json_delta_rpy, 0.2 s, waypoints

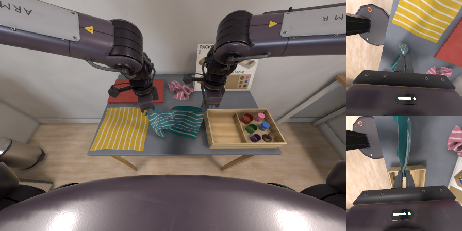R 427 -132 239, 1 1 -100, 100 1 1, 9. L 410 99 236, 0 0 -100, 96 28 0, 2. Base. Head 0 56. Camera 127 0 629, 56 0 -83, 0 -100 0

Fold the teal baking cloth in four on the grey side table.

{"right": {"position": {"x": -29.0, "y": -5.9, "z": 34.0}, "rotation": {"roll": 2.7, "pitch": -0.3, "yaw": -0.8}, "grip": 0.06}, "left": {"position": {"x": -19.4, "y": 8.1, "z": 35.1}, "rotation": {"roll": -0.1, "pitch": 0.0, "yaw": -9.8}, "grip": 0.03}, "base": {"forward": 0.2, "left": 0.3, "turn_left": 0.0}, "head": {"pan": -0.3, "tilt": -0.1}}
